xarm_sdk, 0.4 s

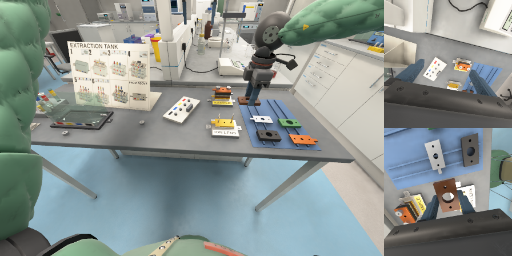R 597 -189 125, 0 -1 -100, -100 0 0, 45. L 890 25 336, 0 0 -100, 0 -100 0, 110. Base. Camera 144 3 390, 72 5 -69, 7 -100 0
right.set_servo_cartesian([596.7, -188.8, 124.6, 179.9, -0.4, -90.1])
right.set_gripper_position(347)
left.set_servo_cartesian([890.5, 25.4, 335.7, -179.9, 0.1, 0.0])
left.set_gripper_position(850)
base.move(0.0, 0.0, 0.0)

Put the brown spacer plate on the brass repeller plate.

right.set_servo_cartesian([562.0, -109.9, 114.7, 179.8, -0.1, -90.1])
right.set_gripper_position(276)
left.set_servo_cartesian([890.4, 25.8, 335.6, -179.9, 0.2, 0.0])
base.move(-0.1, 0.1, 0.0)
